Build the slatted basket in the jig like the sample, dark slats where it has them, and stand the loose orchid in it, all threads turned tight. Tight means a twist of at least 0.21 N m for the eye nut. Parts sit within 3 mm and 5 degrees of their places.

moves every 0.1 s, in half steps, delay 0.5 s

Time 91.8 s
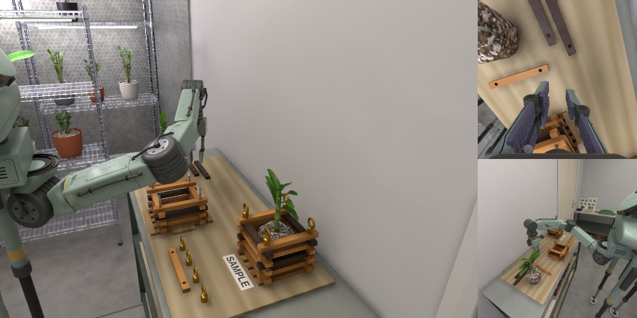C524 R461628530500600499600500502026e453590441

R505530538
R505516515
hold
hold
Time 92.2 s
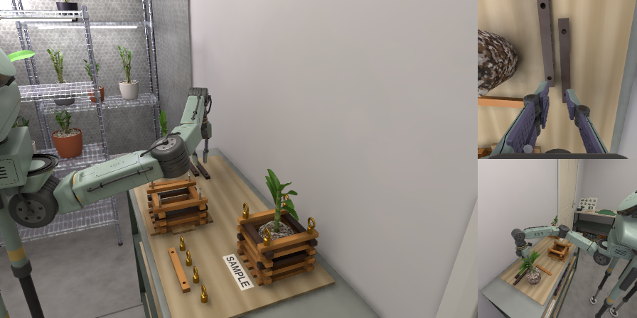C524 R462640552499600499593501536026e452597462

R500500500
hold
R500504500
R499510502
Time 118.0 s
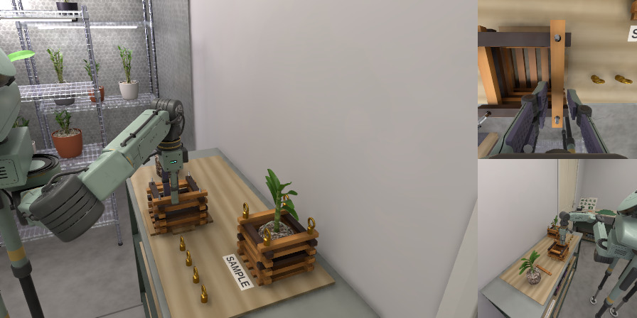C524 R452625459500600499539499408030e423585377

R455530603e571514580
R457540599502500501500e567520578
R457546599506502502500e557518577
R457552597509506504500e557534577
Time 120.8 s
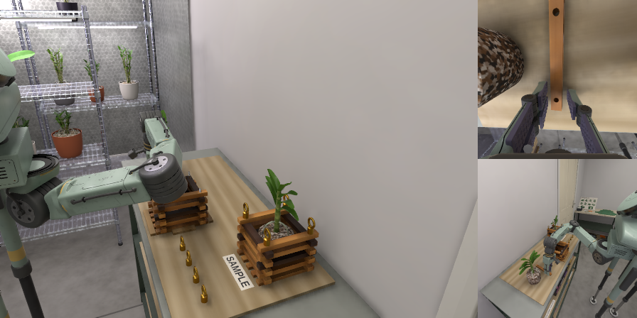C524 R424650524495599516526517405030e454596428

hold
hold
hold
hold
hold
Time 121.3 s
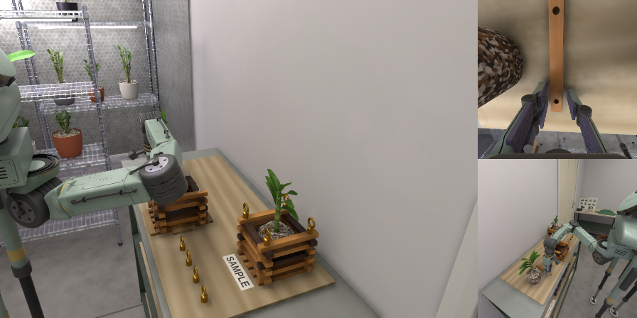C524 R424650524495599516526517405029e454597428

hold
R501492498
R503478493
R507456475500498500500e492482471
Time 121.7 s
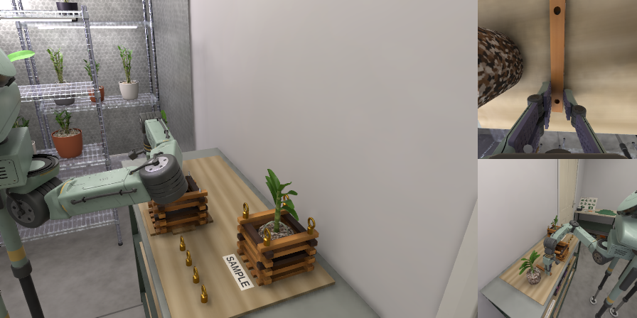C524 R424650524495599516526517405018e454597428

R513436449500494500500e484478447
R518420428498492499500
R519420420498492499500
R521420416498492499500
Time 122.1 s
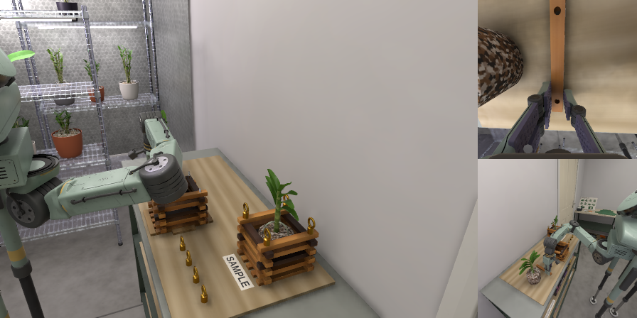C524 R424649524495599516526517405018e454597428

R519424415496490500500
R520426412496490500500
R524434408496490500500e469496435
R523452417498492499500e464494435
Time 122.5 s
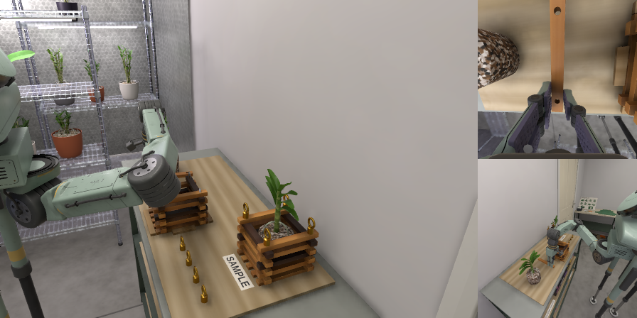C524 R427635513495599516530517406018e451593418

R516476435e462488441
R508498460e469488458
R505510481e482494478
R502510494e496502492
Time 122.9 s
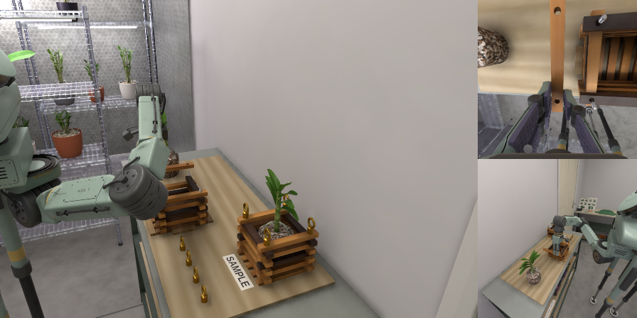C524 R431620495494599515536516408018e446593404

Re501502498
R500502500
hold
hold
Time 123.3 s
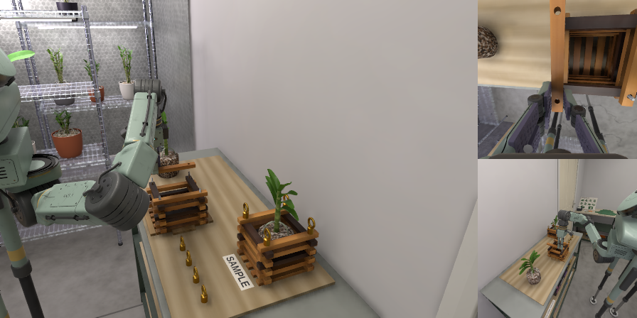C524 R434616484494599514539515409018e439591392

R500502500
R499504502
R500508500
R500512500
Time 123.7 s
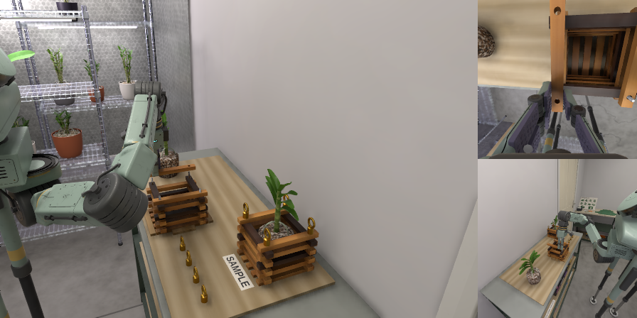C524 R434617483494599514539515409018e439591391

R500514500
R500516500
R500522500
R500528500
R500524500
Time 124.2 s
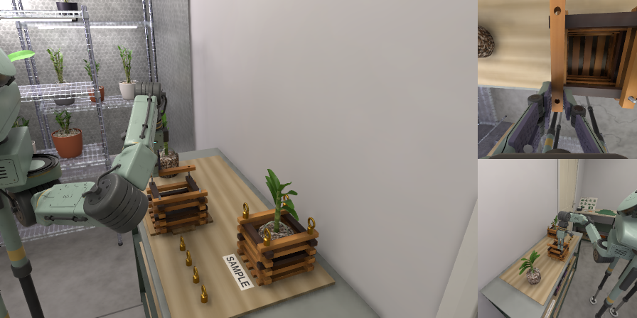C524 R434618483494599514539515409018e439592391

R500516500
hold
hold
R500502500499500502512
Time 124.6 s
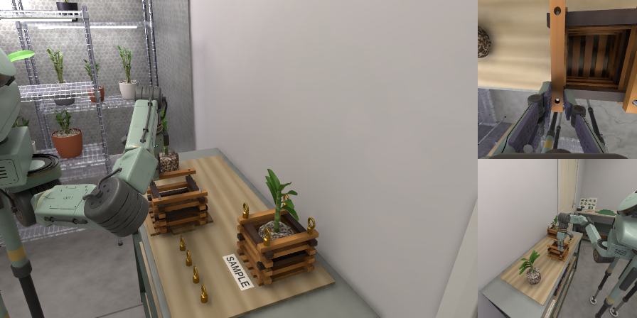C524 R434621483494599514539515409018e439594390

hold
R500502500500500500500
hold
R500496500
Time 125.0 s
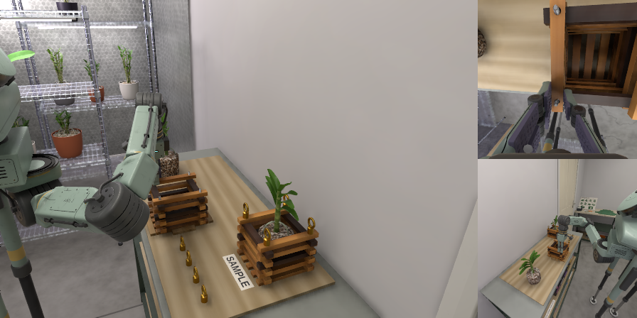C524 R434625483494599514539515409018e439596390

R500482500
R504466495500496500500
R515456471498484499500e485482488
R529456445496468499500e467476468
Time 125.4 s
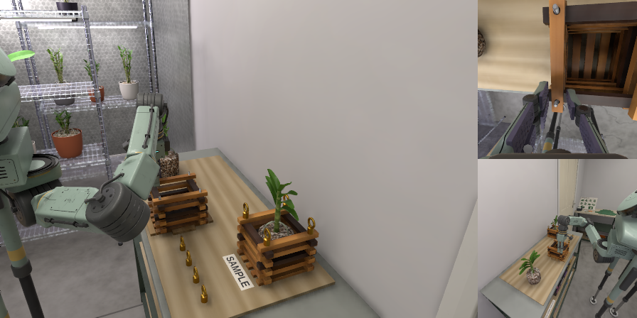C524 R434625483494599514539515409030e439596390

R543468420495450496500e452476452
R553480404495434496500e444482445
R556494397495426496500e442488444
R556504395494426493500e441488448
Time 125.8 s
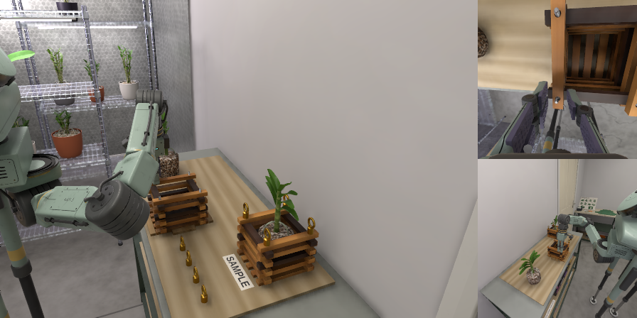C524 R434622483494599514540515409030e439595390

R556512397495426492500e439490452
R556518397496426492500e438490455
R558526398496424492500e439494458
R554532401496426492500e441494463
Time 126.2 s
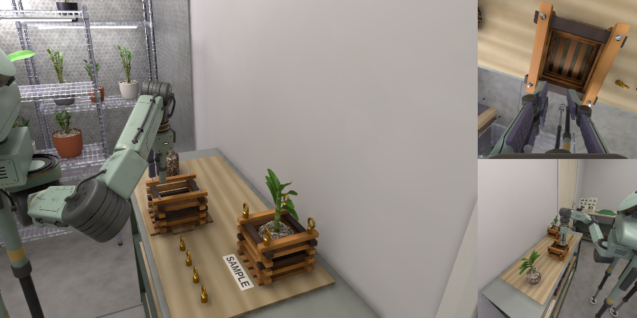C524 R442615468492599509567512426030e431591382

R553546404499426491500e443504464
R550558412501428492500e449514466
R539566431501442492500e461520473
R526568452500458494500e477534476
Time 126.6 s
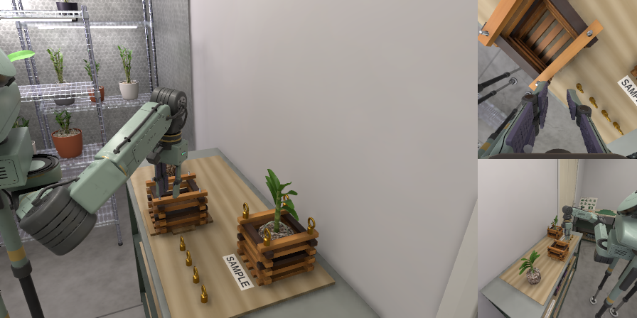C524 R454617447493600503595507470030e418589371

R514556473500476496500e489534483
R506540489
R503518499
hold
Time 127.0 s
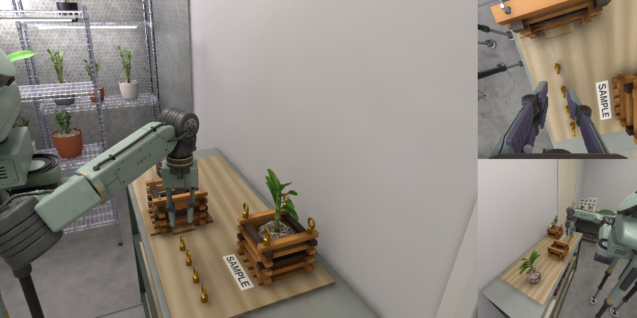C524 R464625427497600501598502521030e407590364

hold
hold
R500512500
R497526501
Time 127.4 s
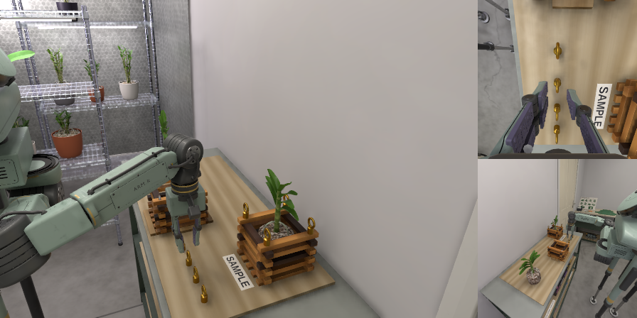C524 R468637421500600501592500540030e404596360

R497536501
R500534500
R500528500
R500520500e500502500
R500510500
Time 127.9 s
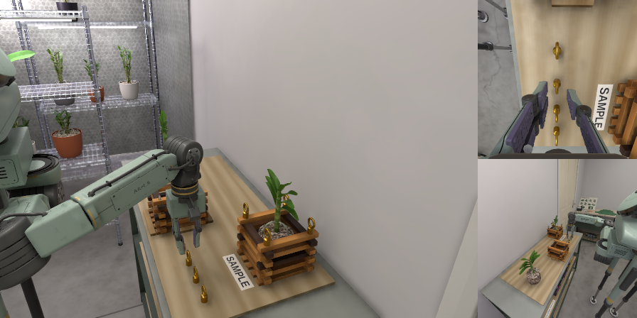C524 R468638421500600500592499540030e404597360

hold
hold
hold
R500500500499500502470
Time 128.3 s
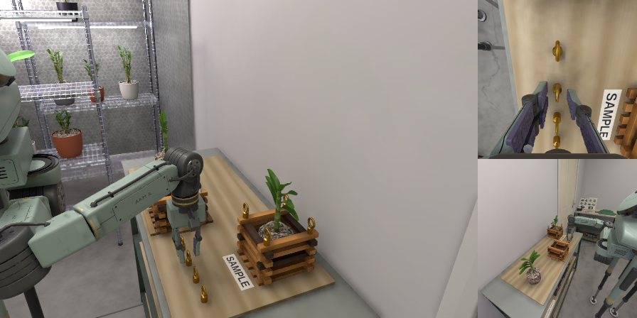C524 R468645421500600500592500540030e404601359

hold
hold
hold
hold
hold
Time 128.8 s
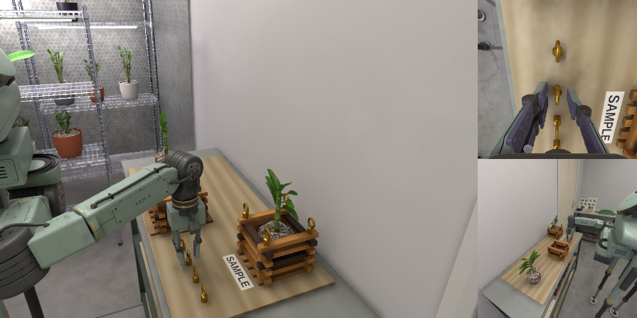C524 R468646421500600500592499540030e404601359

hold
hold
R500488500
R499466502
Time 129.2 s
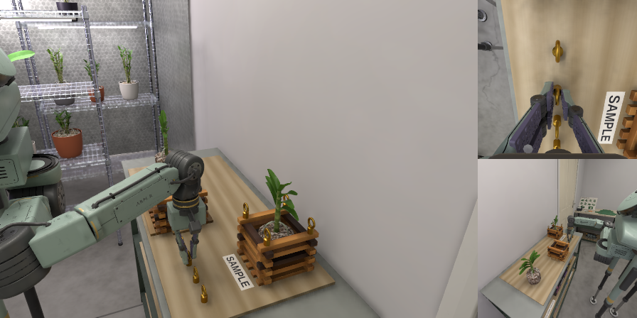C524 R468646421500600500592500540008e404601359

R492444510500478500500e499468508
R482430525500440500500e497448514
R473426539500410500500e505460515
R467430548500398500500e515470518
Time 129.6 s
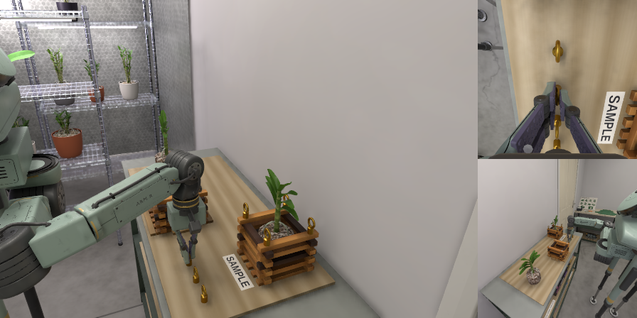C524 R468646421500600500592500540005e404601359

R466440551500396500500e515472518
R462442556500394500500e525482520
R459446557500396500500e522476521
R459448559501394503500e527478525
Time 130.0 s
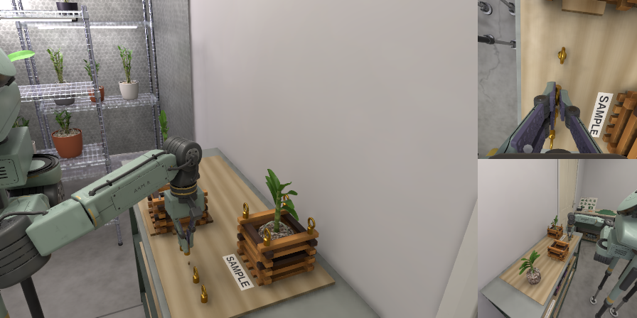C524 R466636423500600500583500556005e404594361

R459450559499394502500e541490528
R459454559499396502500e556508532
R459460559499408502500e557506536
R456464560501426503500e551498540
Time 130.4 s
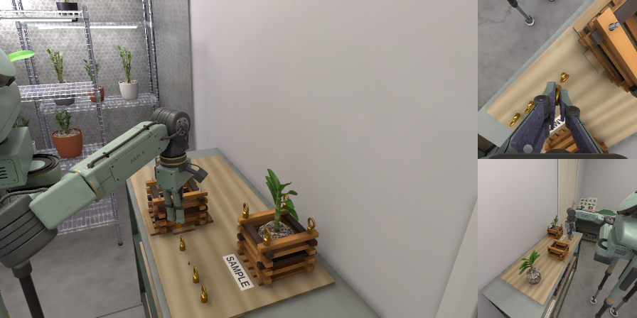C524 R459623433501600500525500597005e407589364

R465474549502452501500e535494532
R481490527500478500500
hold
hold
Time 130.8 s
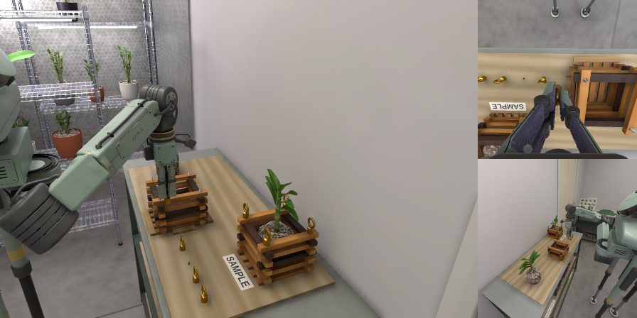C524 R450613445501600500452501588005e415586370

hold
hold
R499508502
R499518502
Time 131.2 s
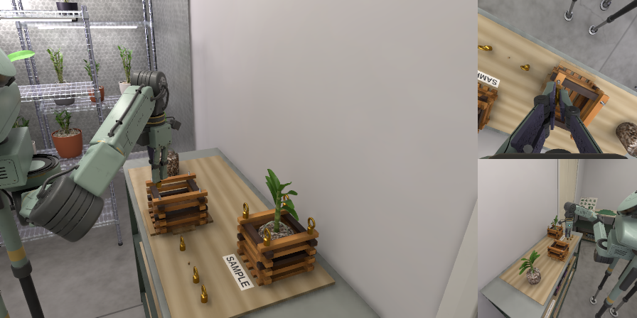C524 R444607455501600500423501564005e423586377

R499526502
R499526502502500501500
R500524500e498512493
R500520500
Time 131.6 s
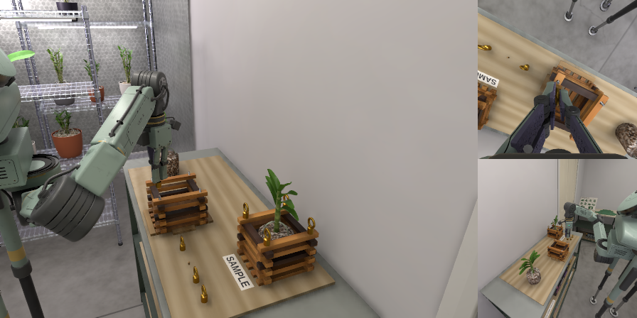C524 R444608455500600500423500564005e423586377

R500514500
R500510500
R500510500
R500512500500504500500
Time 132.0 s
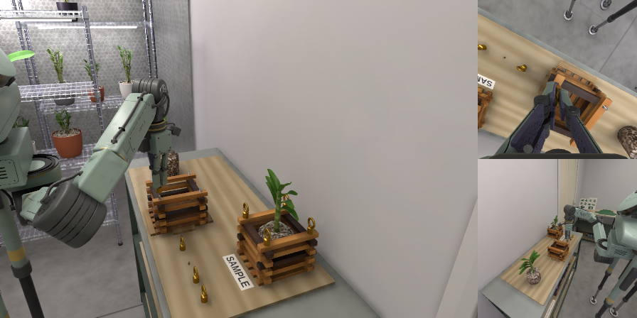C524 R443613456500600500423500564005e424588376

R500508500500528500500e485484494
R500502500500558500500e469462493
R500500500500588500500
R500500500500606500500e467460496
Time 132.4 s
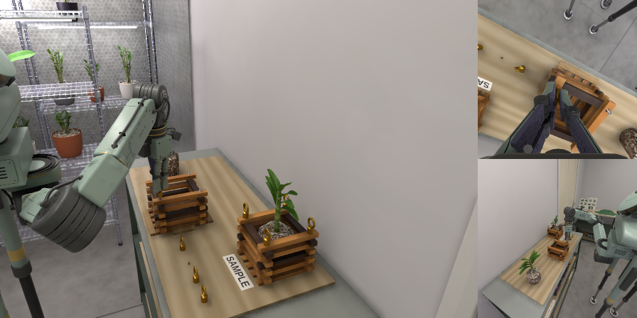C524 R444616455500600500423500564005e423590375

R500500500500614500500e480478497
R498500499500616500500e496496500
R498500499500618500500e496496500
R498500499500618500500e500500500
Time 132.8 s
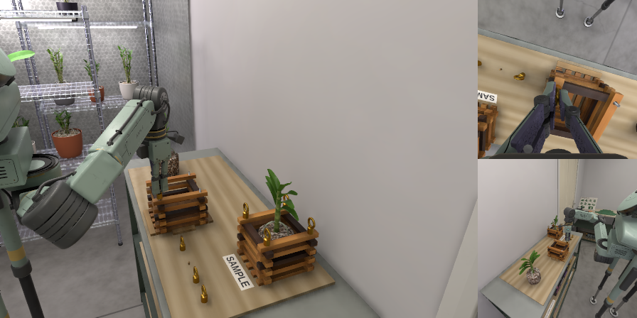C524 R443617455500600500443500582005e420587374

R499502502500616500500e498498499
R499502502500618500500e502500501
R499502502500620500500e502502501
R499502502500618500500e502502501
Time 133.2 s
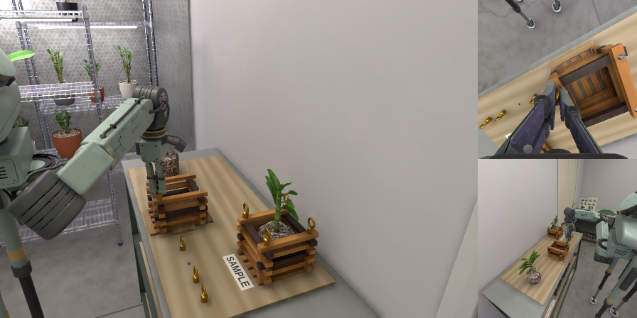C524 R443617455500600500520500598005e416582373

R499502502500616500500e504504501
R499502502500618500500e498496499
R501502503500618500500e500498500
R501502503500616500500e499496502
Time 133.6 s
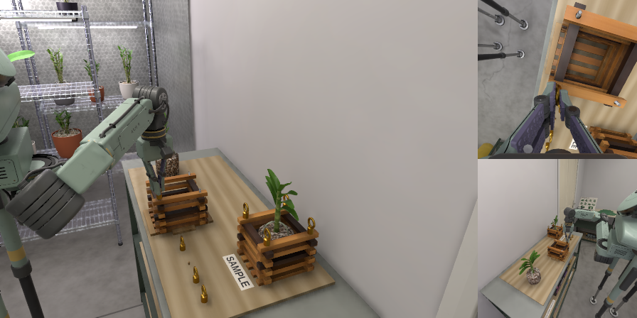C524 R443617455500600500586500552005e415581373

R501502503500620500500e502500501
R501502503500618500500e504502501
R501502503500618500500e502502501
R501502503500616500500e504504501
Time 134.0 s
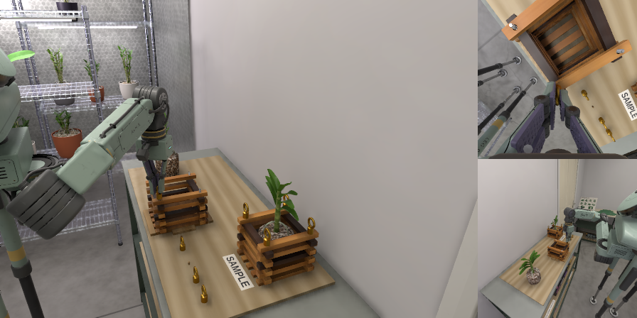C524 R443617455500600500596500473005e416581373

R501502503500618500500e499498502
R501502503500618500500e502500501
R501502503500618500500e504504500
R502502501500618500500e504504501
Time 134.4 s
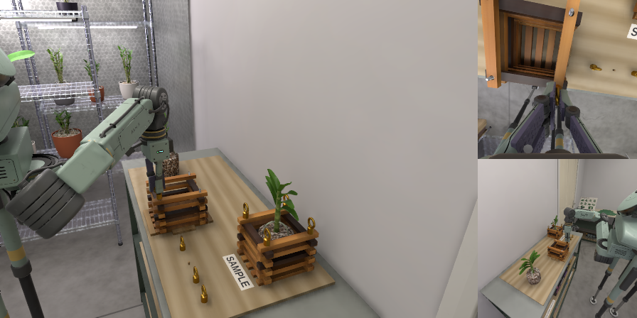C524 R443617455500600500545500411005e416581373

R502502501500618500500e502502501
R502502501500614500500e500500500
R502502501500606500500e500498500
R502502501500588500500e501500503
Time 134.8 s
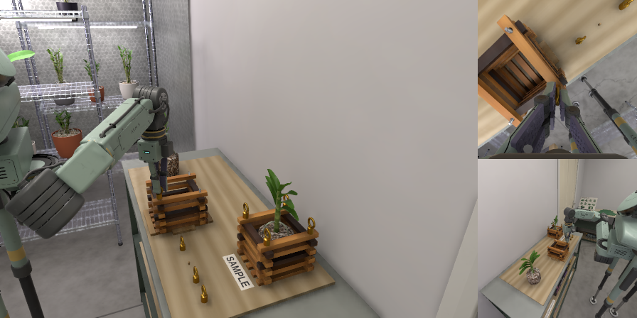C524 R443617455500600500465500406005e415581373

R502502501500556500500e502504501
hold
R502502501500504500500
hold
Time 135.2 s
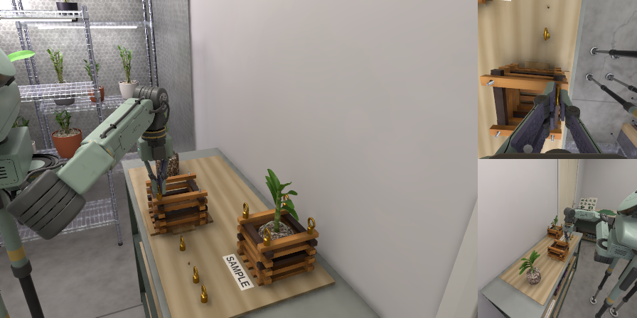C524 R443617455500600500408500461005e416582373

R502502501500500500530
R502502501500498500500
R502502501500492500500
R502502501500480500500
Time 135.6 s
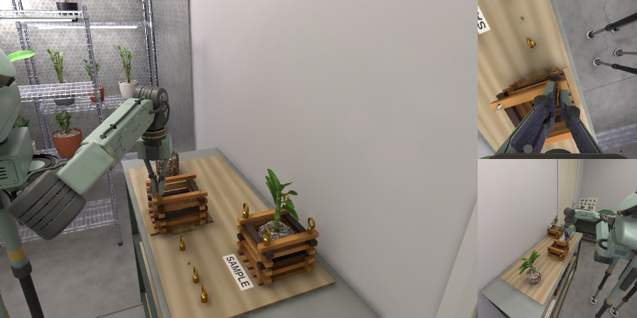C524 R443617455500600500400500494005e416582373

R502502501500464500500e504502501
R502502501500438500500e508508501
R502500501500412500500
R500500500500392500500e526532503
R500500500500382500500e508510501
R497500501500378500500e499496502
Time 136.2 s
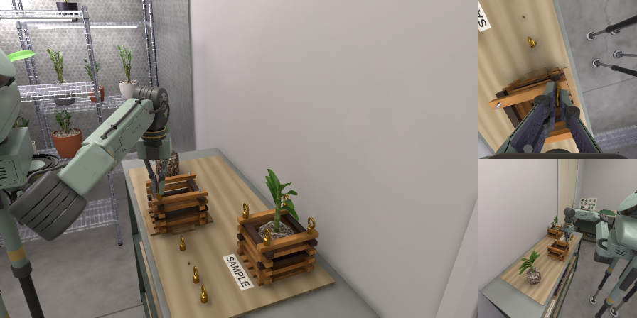C524 R443617455500600500401500489005e417583373

R499500502500374500500e502500501
R500500500500372500500e497494501
R500500500500374500500e496494500
R498500499500374500500e498498499
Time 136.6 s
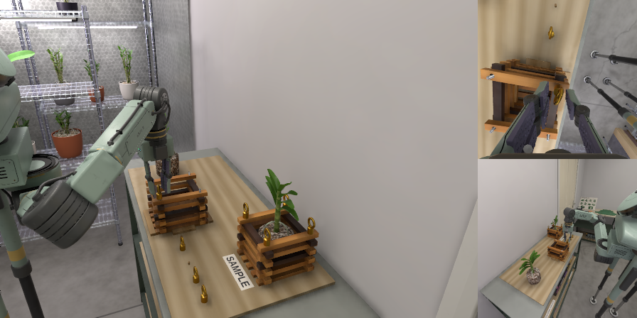C524 R444617456500600500422500437031e421587374

R500500500500376500500e504504501
R500498500500372500500e504506500
R500500500500372500500e506506502
R501500498500376500500e504504501
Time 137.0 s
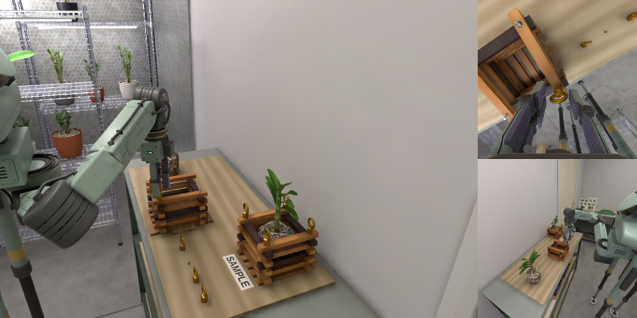C524 R443617456500600500499500400036e420587374

R501500498500376500500e498498499
R500500500500374500500e494494498
R500500500500374500500e494494498
R500500500500374500500e496498499
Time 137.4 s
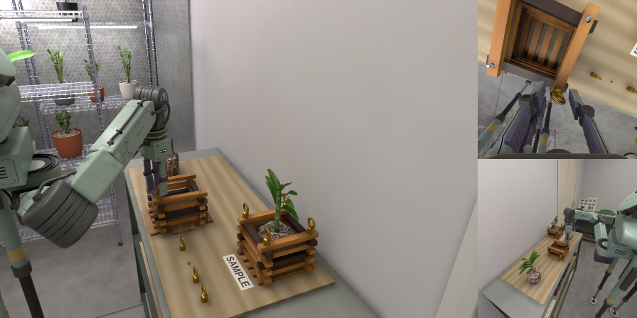C524 R443617456500600500577500436036e421587374

R501500498500376500500e499502497
R500500500500374500500e503504499
R500500500500374500500e504506500
R500500500500372500500e496498499
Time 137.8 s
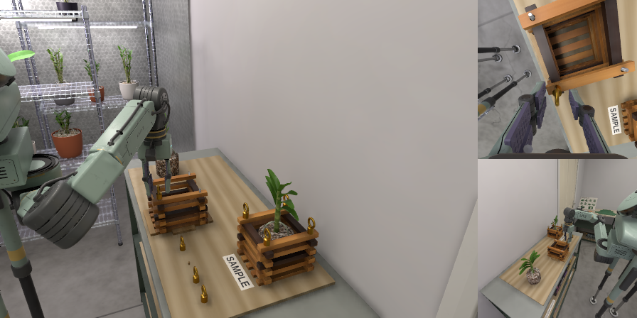C524 R443617456500600500598500519036e421587374

R500500500500372500500e496496499
R500498500500376500500e500500500
R502500501500376500500e504504500
R502500501500394500500e516520504
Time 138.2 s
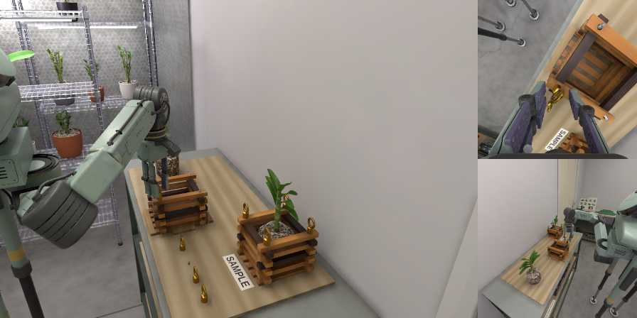C524 R443617455500600500547500588036e420587374

R500500500500414500500e528534506
R500500500500450500500
R500500500500482500500
hold
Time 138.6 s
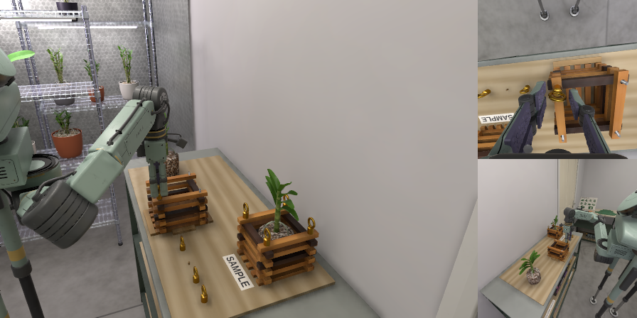C524 R443617455500600500461500592036e420587374

hold
R500500500500504500464
R500500500500510500500
R500500500500522500500
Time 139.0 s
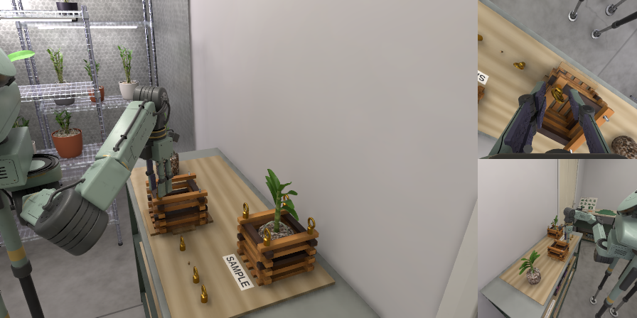C524 R444617456500600500415500553036e424592375

R500500500500536500500e479474494
R500500500500556500500
R498500499500578500500e458450493
R498498499500600500500e458452493
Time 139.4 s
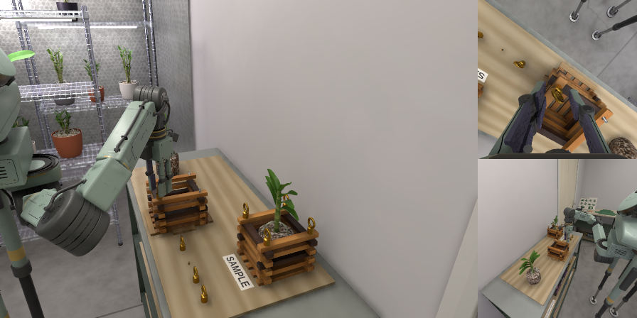C524 R444617456500600500415500553035e425592375

R498498499500616500500e478476496
R498498499500624500500e496496499
R498500499500626500500e498498499
R497500501500626500500e494492500
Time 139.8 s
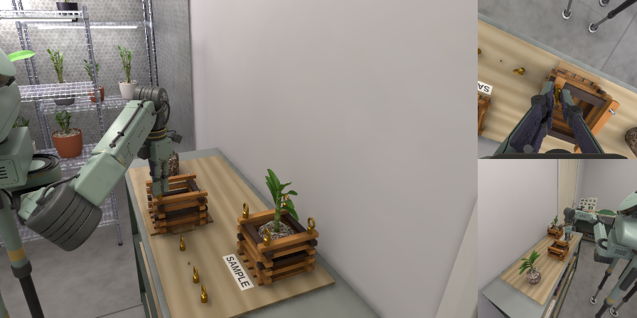C524 R443617455500600500431500572007e421588374

R497500501500624500500e496494500
R497500501500624500500e502502501
R497500503500624500500e506506500
R499500504500626500500e504504500
